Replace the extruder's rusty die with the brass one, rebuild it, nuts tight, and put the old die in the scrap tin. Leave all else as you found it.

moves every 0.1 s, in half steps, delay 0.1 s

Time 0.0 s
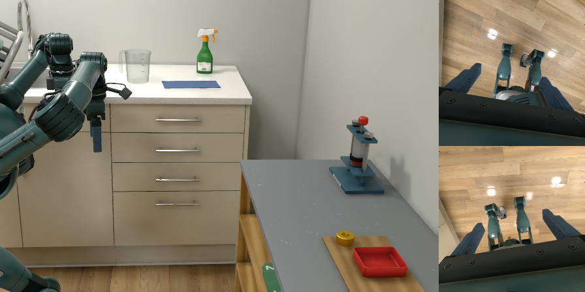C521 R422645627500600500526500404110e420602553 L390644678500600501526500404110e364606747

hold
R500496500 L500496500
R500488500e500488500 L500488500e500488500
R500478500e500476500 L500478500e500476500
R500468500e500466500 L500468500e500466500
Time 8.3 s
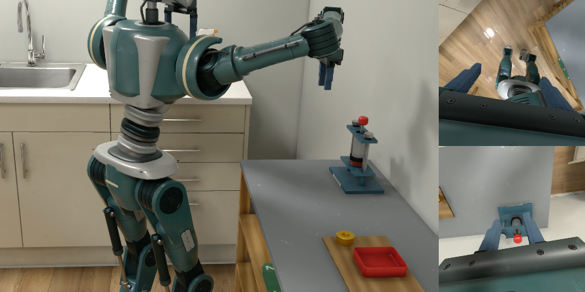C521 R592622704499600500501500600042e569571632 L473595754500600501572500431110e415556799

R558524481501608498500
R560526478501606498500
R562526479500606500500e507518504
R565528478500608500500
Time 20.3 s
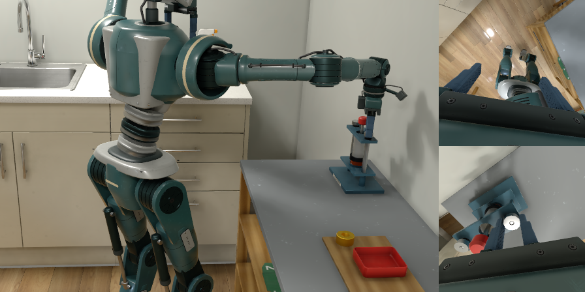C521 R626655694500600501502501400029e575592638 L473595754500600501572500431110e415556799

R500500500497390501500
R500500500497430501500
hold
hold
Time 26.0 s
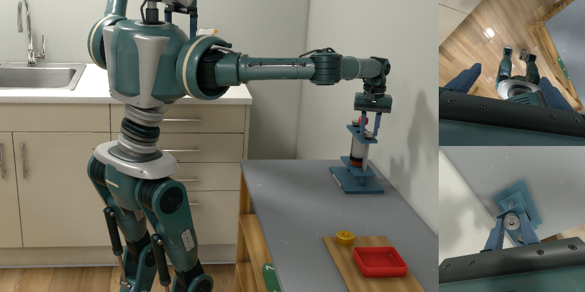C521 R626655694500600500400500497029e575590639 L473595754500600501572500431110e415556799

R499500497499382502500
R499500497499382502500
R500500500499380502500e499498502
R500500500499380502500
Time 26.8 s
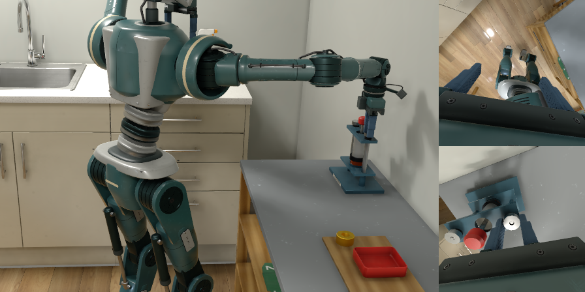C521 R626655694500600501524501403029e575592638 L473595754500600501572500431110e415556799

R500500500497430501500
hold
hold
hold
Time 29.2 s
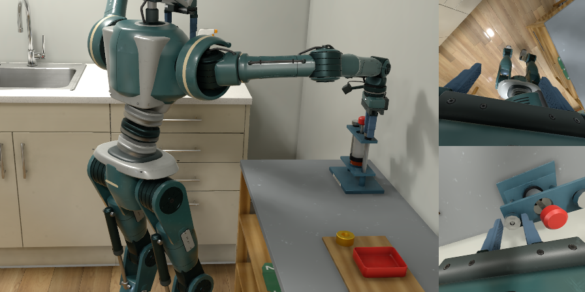C521 R626655694500600500525500597036e575588639 L473595754500600501572500431110e415556799

R500500500500620500500
R499500502500618500500e500490504
R500500500500618500500
R500498500498620499500
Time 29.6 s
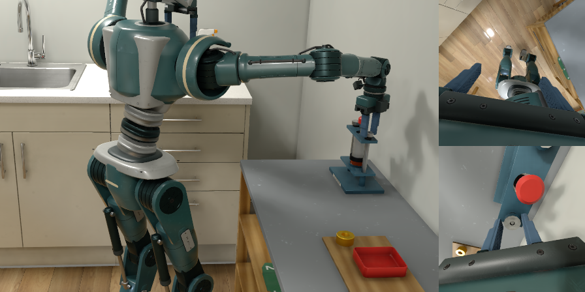C521 R626655694500600500591500541036e575587640 L473595754500600501572500431110e415556799

R500500500500620500500
R500500500501610498500
R501500498500570500500
R500500500500526500500
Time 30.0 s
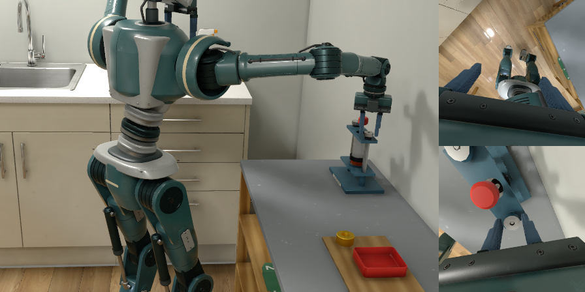C521 R626655694500600500592500461036e575587640 L473595754500600501572500431110e415556799

hold
hold
R500500500500492500464
R500500500500480500500
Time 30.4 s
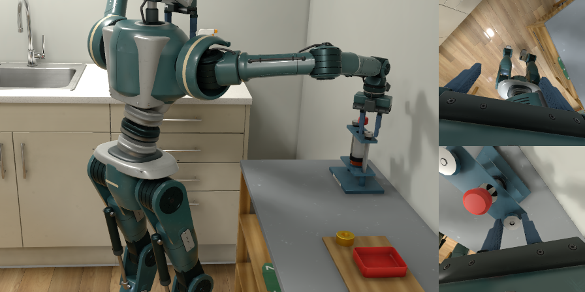C521 R626655694500600500590500457036e575587640 L473595754500600501572500431110e415556799

R500500500500444500500
R500500500499404502500e499498502
R500500500499384502500
R500500500500382500500
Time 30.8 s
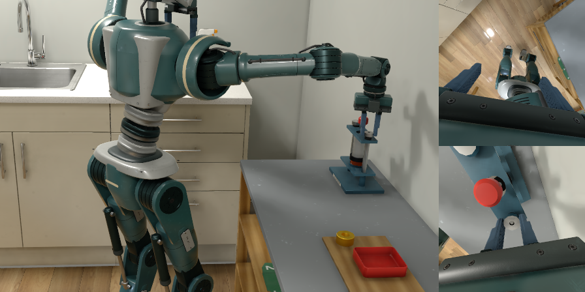C521 R626655694500600500600500507028e575587640 L473595754500600501572500431110e415556799

R500500500500382500500
R500500500499382502500
R498500499499382502500
R498500499499382502500e500500500
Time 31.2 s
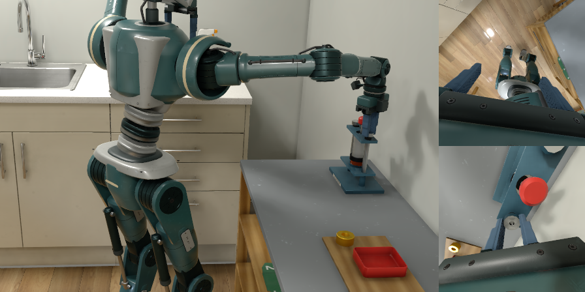C521 R626655694500600500557500582028e575589639 L473595754500600501572500431110e415556799

R498500499499380502500
R498500499499380502500
R498500499500382500500
R498500499500382500500
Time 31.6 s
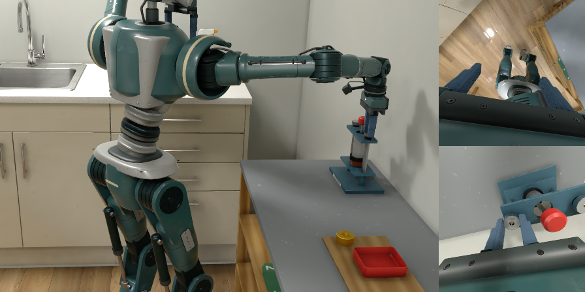C521 R626655694500600501472499596028e575589639 L473595754500600501572500431110e415556799

R498500499497382501500e499496502
R498500499497382501500
R498500499499382502500
R498500499500382500500
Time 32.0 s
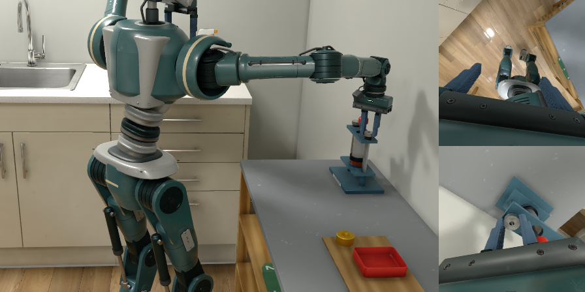C521 R626655694500600500408500540028e575590639 L473595754500600501572500431110e415556799

R498500499500382500500
R498500499499380502500
R498500499499380502500
R498500499499382502500e501496503
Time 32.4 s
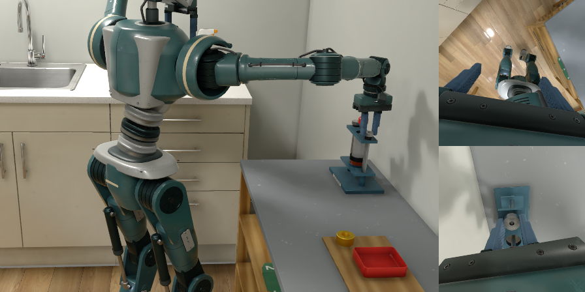C521 R626655694500600500412500453028e575591638 L473595754500600501572500431110e415556799

R500500500499382502500
R500500500499382502500
R501500498499382502500
R501500498499382502500
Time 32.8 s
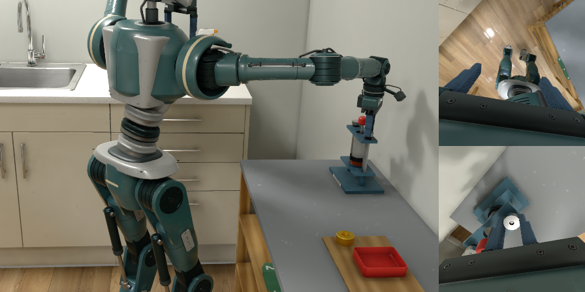C521 R626655694500600501480501402027e575591638 L473595754500600501572500431110e415556799

R500500500497382501500
R500500500498390499500
R500500500500430500500e500498500
hold
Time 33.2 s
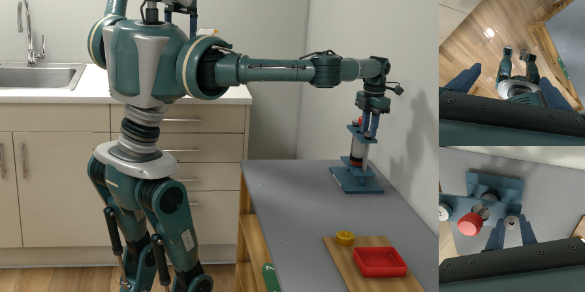C521 R626655694500600501558501418027e575592638 L473595754500600501572500431110e415556799

R500500500498496499500
hold
R500500500500508500510
R500500500500548500509
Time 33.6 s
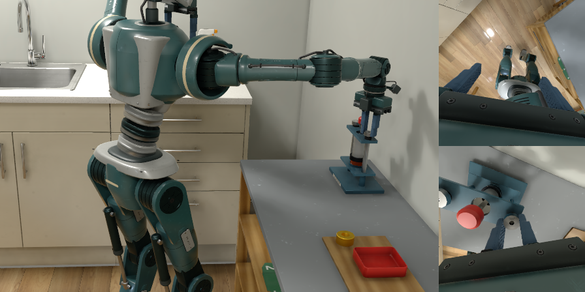C521 R626655694500600501561501421027e575592638 L473595754500600501572500431110e415556799

R500500500498590499500
R500500500498610499500
R500500500500616500500e499492502
R500500500501616498500
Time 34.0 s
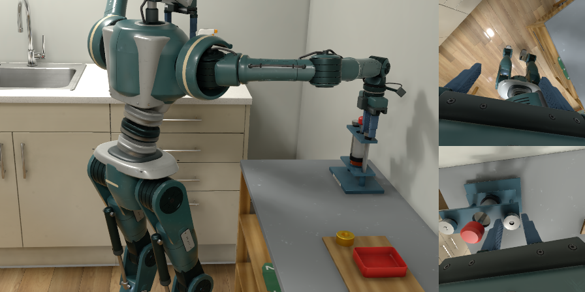C521 R626655694500600500499500400036e575591639 L473595754500600501572500431110e415556799

R500498500501614498500
R500500500500614500500
R500500500500616500500
R500500500501616498500e500494500
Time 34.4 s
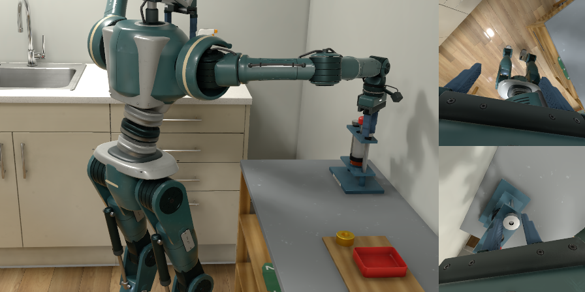C521 R626655694500600500424500435036e575591639 L473595754500600501572500431110e415556799

R500500500501616498500
R500500500501616498500
R500500500500614500500
R500500500500614500500e501492505
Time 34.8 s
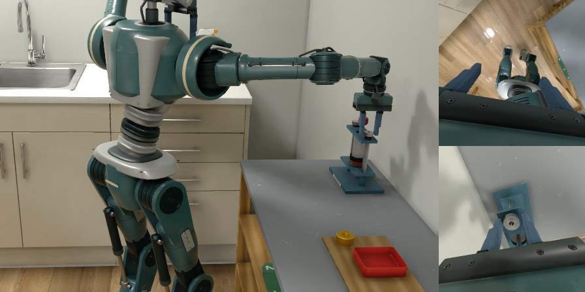C521 R626655694500600500401500517036e575590639 L473595754500600501572500431110e415556799

R500500500501608498500
R500500500501568498500
R500500500500524500500
hold
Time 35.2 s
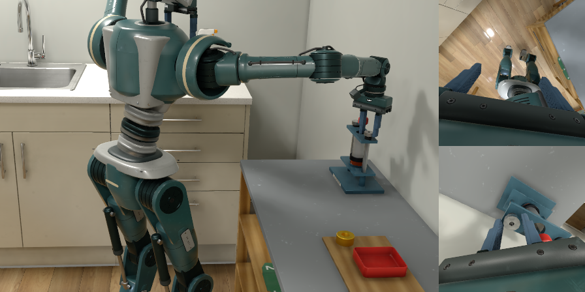C521 R626655694500600500430500571036e575589639 L473595754500600501572500431110e415556799

hold
R500500500500494500464
R500500500500482500500
R500500500500446500500
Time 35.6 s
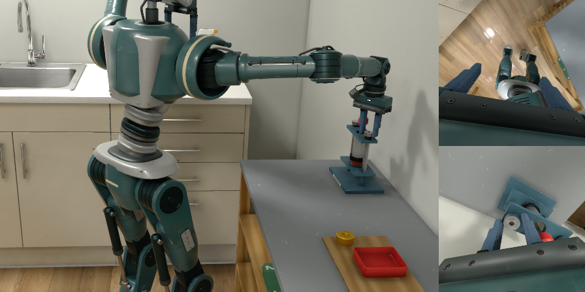C521 R626655694500600500428500569029e575589639 L473595754500600501572500431110e415556799

R500500500500410500500
R500500500499394502500
R500500500499392502500
R500500500500392500500e500496500
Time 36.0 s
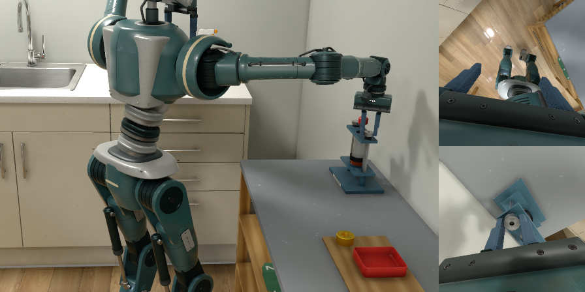C521 R626655694500600500401500510028e575590639 L473595754500600501572500431110e415556799

R500500500500392500500
R500500500499390502500
R500500500499390502500
R498500499499392502500
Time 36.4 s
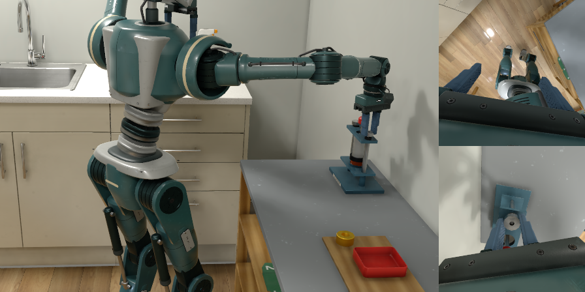C521 R626655694500600500424500435028e575590638 L473595754500600501572500431110e415556799

R498500499499392502500
R498500499499392502500
R498500499499392502500
R498498499497390501500e501498503
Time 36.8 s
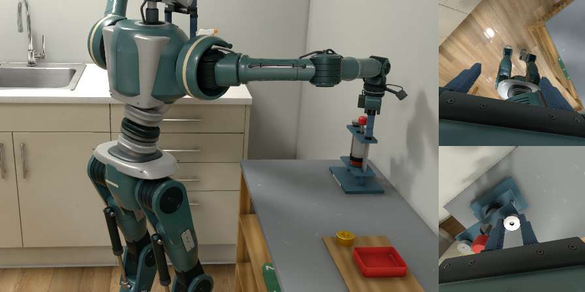C521 R626655694500600501495501400028e575592638 L473595754500600501572500431110e415556799

R500494500497398501500
R500494500500436500500
hold
hold
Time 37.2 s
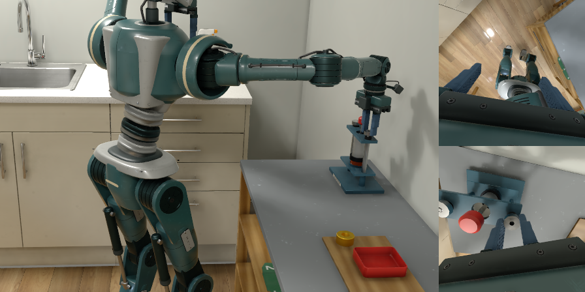C521 R626654694500600500552500414028e575591638 L473595754500600501572500431110e415556799

hold
R500488500
R499478497
R502476480500510500500
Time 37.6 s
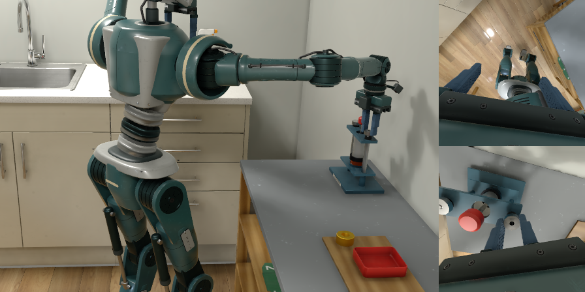C521 R626652694500600500552500414028e575591638 L473595754500600501572500431110e415556799

R508482460499522502500
R512504437500536500500
R513528419500548500500
R513552417500556500500
